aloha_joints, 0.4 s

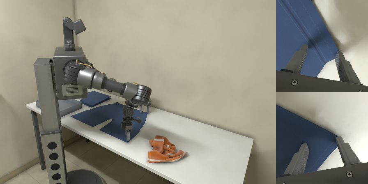R joints 75 23 -120 107 -59 -23 -1, 396 -178 28, 0 0 -100, -13 -99 0, 56. L joints 46 -10 -5 38 29 -83 65, 654 170 28, 0 0 -100, 99 -13 0, 56. Torso joints 853. Base. Camera 49 -1354 850, 31 88 -36, 95 -32 4
[0.796, -0.175, -0.089, 0.659, 0.504, -1.454, 1.128, 0.51, 1.309, 0.397, -2.090, 1.860, -1.030, -0.399, -0.023, 0.51, 0.853, 0.000, 0.000, 0.000]

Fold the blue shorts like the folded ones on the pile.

[0.807, -0.178, -0.065, 0.607, 0.479, -1.409, 1.142, 0.51, 1.289, 0.394, -2.094, 1.833, -1.013, -0.406, -0.047, 0.51, 0.853, 0.000, 0.000, 0.000]
